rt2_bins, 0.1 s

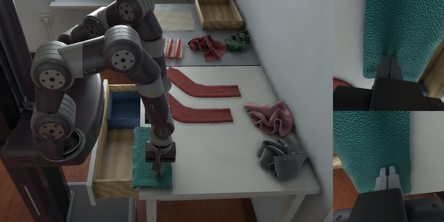R 342 -160 159, -4 0 -100, 100 0 -4, 6. L 340 14 160, -4 1 -100, -100 0 4, 7. Base. Camera 316 -795 1015, 5 74 -67, 100 -5 2

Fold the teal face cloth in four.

0 132 128 128 128 128 128 234 132 128 127 128 128 128 233 128 128 128
